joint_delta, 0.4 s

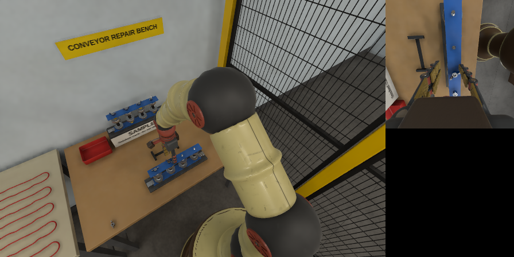R joints -16 7 37 100 1 36 90, 503 136 150, -1 1 -100, -97 -26 1, 51. Torso joints 272. Base. Camera 50 167 938, 59 -19 -79, -30 -95 0

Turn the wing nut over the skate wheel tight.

R456524492472497511546499 B500500500
